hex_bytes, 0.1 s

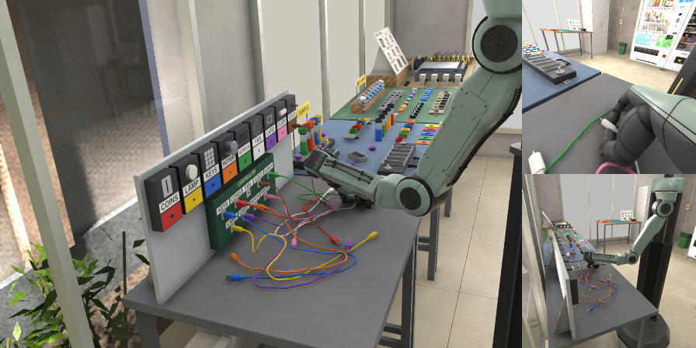R 266 702 1470, 5 87 49, 99 0 -12, 6, tips 22 38 128, 24 74 131, 8 53 90, -14 48 80. Base. Camera 1550, -3 36 93, 100 8 0

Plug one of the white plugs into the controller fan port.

800800800800800800FA28008008008027ED801800800800800800800800800800
